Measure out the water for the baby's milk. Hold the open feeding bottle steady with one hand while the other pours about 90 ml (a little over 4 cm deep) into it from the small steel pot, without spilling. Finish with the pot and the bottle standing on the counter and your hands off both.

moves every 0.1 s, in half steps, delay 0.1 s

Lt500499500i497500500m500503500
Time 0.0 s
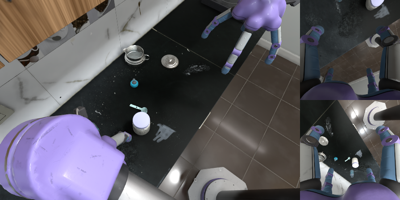C562 R571607359500600500451500413196t500390679i609500679m500609679r391500679 L471619261500600500549500587195t500610679i610500679m500390679r390500679

Lt500495501i491500502m500509502
Lt500481506i483500505m500517505
Lt500480505i483500504m500517504
Lt500484504i482500504m500518504
Lt500491501i482500503m500515502
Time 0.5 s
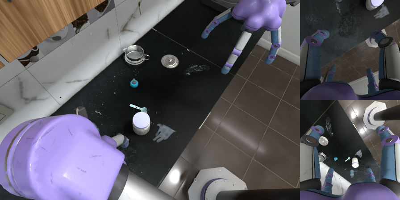C562 R571607359500600500451500413196t500390679i609500679m500609679r391500679 L471619261500600500549500587163t500591684i592500683m500408683r390500679

Lt500493500i482500502m500512501
Lt500493500i482500501m500509500
Lt500493499i482500500m500507499
Lt500493499i482500499m500506499
Lt500493498i483500498m500506499
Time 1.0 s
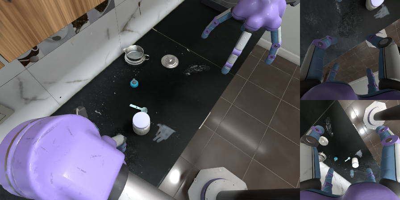C562 R571607359500600500451500413196t500390679i609500679m500609679r391500679 L471619261500600500549500587133t500578684i564500686m500425684r390500679

Lt500491498i483500497m500506498
Lt500490497i483500496m500505498
Lt500489497i483500496m500505498
Lt500492497i484500495m500506498
R497502501 Li484500494m500506498
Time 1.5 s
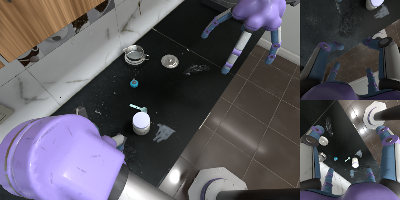C562 R571607359500600500451500413196t500390679i609500679m500609679r391500679 L471619261500600500549500587109t500563680i538500681m500434681r390500679

R493506501499498502500 Li484500493m500505498
R487510503500498504500 Li485500493
R485514503499498506500 Li485500492m500502499
R481516502498496508500 Li486500491
R477520502497496510500 Li486500491
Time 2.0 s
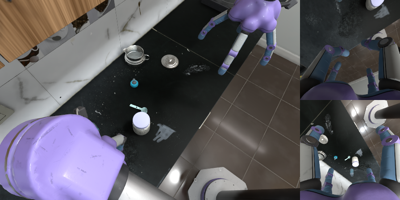C562 R568610359497600499452498412196t500390679i609500679m500609679r391500679 L471619261500600500549500587100t500560679i514500670m500440679r390500679

R472524502497496510500 Li487500490
R468526502497494510500 Li488500489
R464528500496494512500 Li488500489
R462530496497494514500 Li489500488
R457530496496494516500 Li490500488
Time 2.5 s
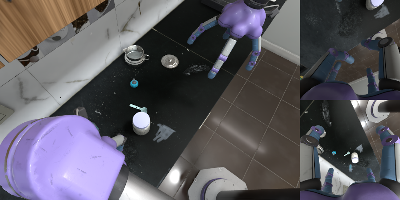C562 R559617359487599495457490410196t500390679i609500679m500609679r391500679 L471619261500600500549500587100t500560679i494500654m500440679r390500679

R456530493496496516500 Li490500488
R455530491496496516500 Li491500487
R454528488495496518500 Li492500487
R454526485495496518500 Li493500487
R453526483495496518500 Li493500487
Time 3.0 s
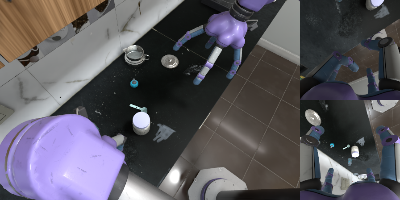C562 R549624357475596491463482409196t500390679i609500679m500609679r391500679 L471619261500600500549500587100t500560679i481500636m500440679r390500679

R454524481495498515500 Li494500487
R455522482495498515500 Li497500489
R458520481495498513500 Li499500492
R463518481495500513500 Li500500494
R466516483495500513500 Li500500496
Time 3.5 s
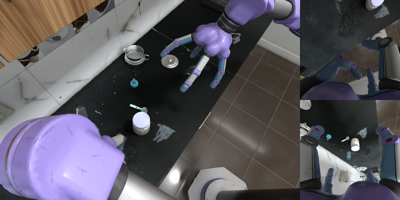C562 R536630352462591485469472409196t500390679i609500679m500609679r391500679 L471619261500600500549500587100t500560679i474500618m500440679r390500679

R470512485496500512500
R472510484497500510500
R478508486498500508500
R483506489499500506500
R488504492498500504500
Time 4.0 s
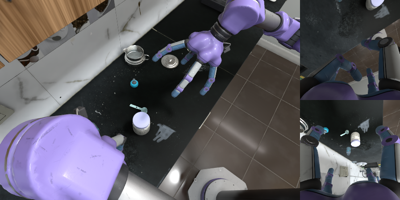C562 R528633347453586481472465411196t500390679i609500679m500609679r391500679 L471619261500600500549500587100t500560679i474500614m500440679r390500679

R492502494498500504500
hold
hold
hold
hold
Lr503500500
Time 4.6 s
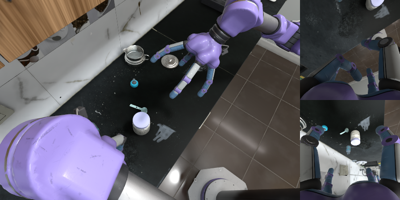C562 R527634346451585481473464411196t500390679i609500679m500609679r391500679 L471619261500600500549500587100t500560679i474500614m500440679r390500679

Lr510500503
Lr517500505
Lr518500504
Lr518500503
Lr518500502
Lr518500501
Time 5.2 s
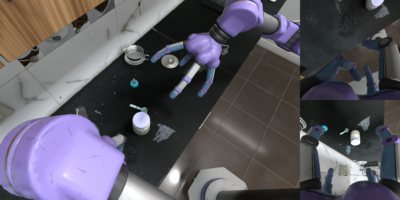C562 R527634346451585481473464411196t500390679i609500679m500609679r391500679 L471619261500600500549500587100t500560679i474500614m500440679r411500684

Lr518500500
Lr518500500
Lr517500499
Lr517500498
Lr517500497
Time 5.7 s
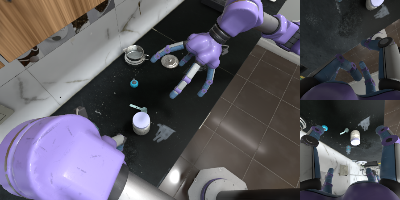C562 R527634346451585481473464411196t500390679i609500679m500609679r391500679 L471619261500600500549500587100t500560679i474500614m500440679r439500684

R499502502t500506500i494500500m500494500r506500500 L500502500r517500496
R495506502497494501500t500512500i488500500m500488500r512500500 L498510504506506501500r516500495
R491514504494484504500t500511500i489500500m500489500r511500500 L495522509513512505500r516500495
R486518506488476510500t500508500i489500500m500489500r511500500 L492538512522520509500r516500494
R480518508484474514500t500505500i489500500m500489500r511500500 L492548516530526511500r515500493
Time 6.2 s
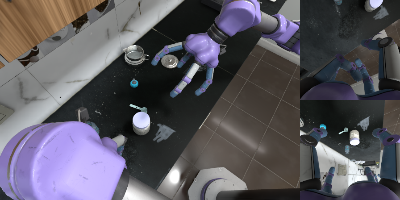C562 R526635346451584476478462410177t500401679i598500679m500598679r402500679 L470621262498600505553497585100t500560679i474500614m500440679r465500678

R478512509479476519500t500505500i489500500m500489500r511500500 L493552514536528514500r515500492
R477506511477480522500t500506500i489500500m500489500r511500500 L494554512537528516500r514500492
R478502511477482522500t500507500i489500500m500489500r511500500 L498554513536528518500r514500491
R479500510479486523500t500508500i489500500m500489500r511500500 L499554511535526520500r513500490
R480502508479490523500t500509500i489500500m500489500r511500500 L499554511537526521500r513500490
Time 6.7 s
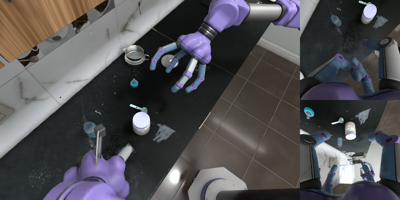C562 R521638348447570452504445416151t500411679i582500679m500582679r418500679 L468634267489593536574483565100t500560679i474500614m500440679r488500667

R485502508482492522500t500509500i489500500m500489500r511500500 L503552511537526521500r512500489
R484506505484494523500t500509500i495500500m500495500r505500500 L501554512536524523500r511500489
R482510504486498524500t500509500i495500500m500495500r505500500 L501556512536522523500r511500488
R483512503487502525500t500509500i496500500m500496500r504500500 L503552511535520524500r510500488
R482514504489506526500t500501499 L502550510535518524500r509500488
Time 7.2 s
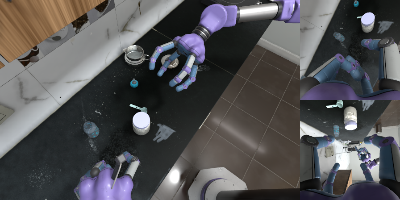C562 R516638348440551438521436426126t500424679i570500679m500570679r430500679 L468647270484576564589483543100t500560679i474500614m500440679r505500651

R484514505491508522500t500510498i482500497m500482497r518500497 L502542510528514519500r509500488
R486512502491510518500t500502499i497500499m500497499r503500499 L504532506521510515500r508500487
R488510501491512518500t500514498i486500497m500486497r514500497 L504524506518508514500r508500487
R490510502493514519500t500500501i509500501m500508501r491500501 L502526505516508513500r508500487
R490512502494514517500i508500501m500508501r492500501 L502526505516508513500
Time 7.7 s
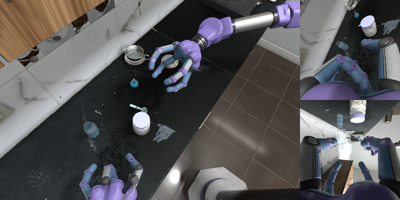C562 R511641349427529439531434432102t500436678i557500678m500557678r443500678 L469657274482553583596493526100t500560679i473500610m500440679r514500640

R488512501492518521500 L502522505515506510500r508500487
R485510499490524524500 L501518503513504509500
R482510495488528523500 L501514503512502508500
R480512494487528520500 L502510501506502505500
R479512494485530517500
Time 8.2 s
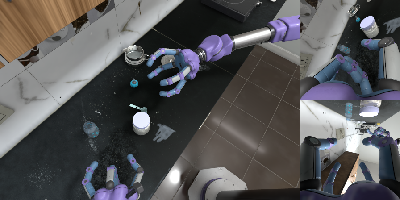C562 R507643350413509452530434431111t500435679i565500679m500565679r435500679 L469662275482540590598499520100t500560679i473500610m500440679r515500639

R478512491484532514500
R477510488484532510500 L500500500
R477510488481532506500
R476508490479532505500
R477508488481532502500
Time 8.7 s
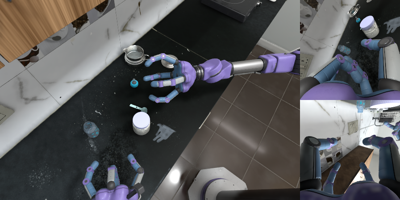C562 R501646348403494479519427434111t500435679i565500679m500565679r435500679 L469663275482539590598500520100t500560679i473500610m500440679r515500639

R477506488483532498500
R475506487482532495500
R472506488486532493500
R465508480493530483500
R460508473497526476500
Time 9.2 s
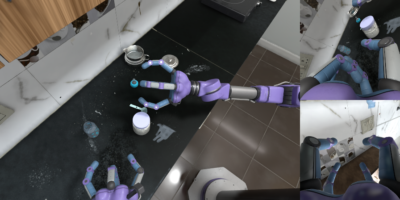C562 R494648347401495509499417444111t500435679i565500679m500565679r435500679 L469663275482539590598500520100t500560679i473500610m500440679r515500639

R456510468500520469500
R447512467505512460500
R439514460508502450500
R432516457510492445500
R432520457513484444500
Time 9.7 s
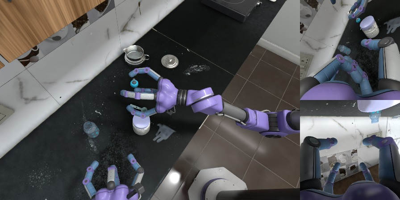C562 R482652338406525524466425443111t500434679i565500679m500565679r435500679 L469663275482539590598500520100t500560679i473500610m500440679r515500639

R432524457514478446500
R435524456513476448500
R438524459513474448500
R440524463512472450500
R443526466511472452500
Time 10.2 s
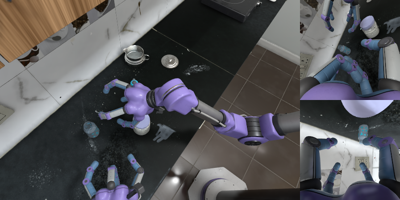C562 R464659326425564513449456426111t500435679i565500679m500565679r435500679 L469663275482539590598500520100t500560679i473500610m500440679r515500639

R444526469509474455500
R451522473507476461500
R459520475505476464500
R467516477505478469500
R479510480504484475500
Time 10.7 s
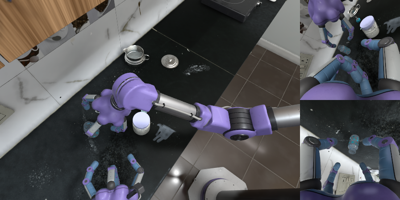C562 R452667317453588505457482411111t500435679i565500679m500565679r435500679 L469663275482539590598500520100t500560679i473500610m500440679r515500639

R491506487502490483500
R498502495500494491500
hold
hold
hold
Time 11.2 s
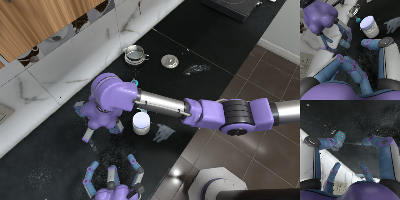C562 R449668314465594502464489407111t500435679i565500679m500565679r435500679 L469663275482539590598500520100t500560679i473500610m500440679r515500639

hold
R498504513501504503500t500508500i492500500m500492500r508500500
R495508527500508504500t500512500i488500500m500488500r512500500
R493516546497512505500t500512500i488500500m500488500r512500500
R488524559496516507500t500512500i488500500m500488500r512500500
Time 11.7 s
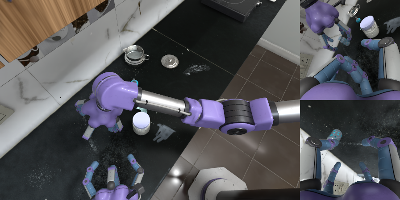C562 R449669317464593503461488409098t500442679i559500679m500559679r441500679 L469663275482539590598500520100t500560679i473500610m500440679r515500639

R483540556496514507500t500511500i489500500m500488500r511500500
R476554542497510505500t500503499i495500499m500495499r505500499
R472564524500506504500t500503500i497500500m500497500r503500500
R472564511t500503499i496500499m500497499r504500499
R479550503t500507498i493500498m500493498r508500498
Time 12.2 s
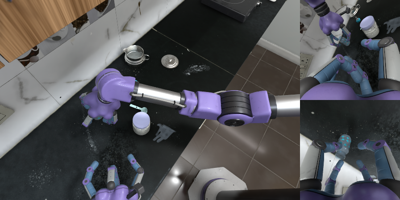C562 R443681329460592505452484414073t500454678i546500678m500546678r453500678 L469663275482539590598500520100t500560679i473500610m500440679r515500639

R485534499i492500498m500492498r509499498
R492522498500500500500t500506498i493500498m500493498r510496497
Ri495500499m500495499r511493497
Rt500506499i496500499m500495499r513491497
Rt500506499i496500499m500496499r513491497
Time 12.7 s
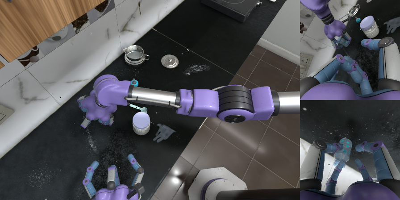C562 R439688330460591506452484413060t500458677i537500676m500537676r455506678 L469663275482539590598500520100t500560679i473500610m500440679r515500639

R500500500500500500500t500507498i496500498m500496498r514490496
hold
hold
hold
R500500500500500500500
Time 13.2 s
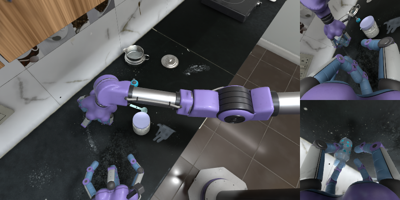C562 R439687330459591506452485414055t500457678i532500674m500532674r455506678 L469663275482539590598500520100t500560679i473500610m500440679r515500639

hold
hold
Rr514489495
Rr513492496
Rt500504499r506496498
Rt500499500r499500500
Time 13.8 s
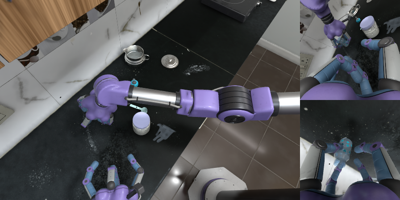C562 R439687330459591507452485414055t500457678i532500674m500532674r455506678 L469663275482539590598500520100t500560679i473500610m500440679r515500639

Rt500498500i503500500m500503500r497500500
Rt500496500i505500500m500505500r496499500
Rt500488500i517500502m500517502r489497500
Rt500483500i521500504m500522504r484495500
Rt500489501i519500504m500519504r490496501
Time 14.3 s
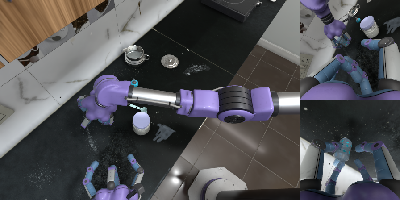C562 R439687330459591507452485414068t500451678i539500674m500538674r449505678 L469663275482539590598500520100t500560679i473500610m500440679r515500639

Ri512500503m500512503r497497501
Ri506500501m500506501
Rt500501500r501499500
Ri502500500m500502500
hold
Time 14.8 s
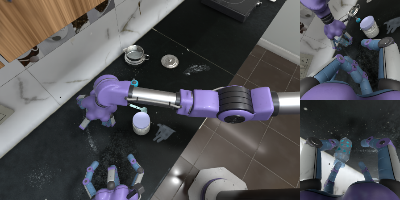C562 R439687330459591506452485414099t500440679i559500679m500559679r441501679 L469663275482539590598500520100t500560679i473500610m500440679r515500639

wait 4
R499506502497502501500
R499514506495506502500
R497516514494512504500
R494510524493518505500
R493506528492518507500
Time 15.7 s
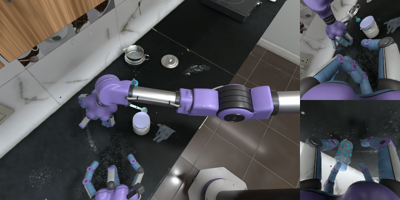C562 R439690332458591506447481417100t500440679i559500679m500559679r440501679 L469663275482539590598500520100t500560679i473500610m500440679r515500639

R494504521495514506500
R496504512498508504500
hold
hold
hold
R501498498t500502500i499500500m500499500r501500500
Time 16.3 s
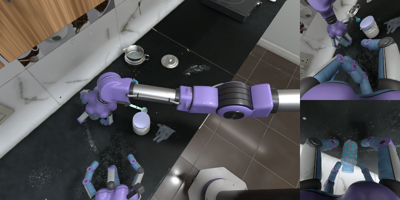C562 R437691336456589507441476423100t500440679i559500679m500559679r440500679 L469663275482539590598500520100t500560679i473500610m500440679r515500639

R505486498t500505500i495500500m500495500r505500500
R512470499t500505500
R521450499t500505500i495500500m500496500r505499500
R522442500499500502500t500505500i496500500m500496500r505499500
R504482502t500505500i496500500m500496500r505500500
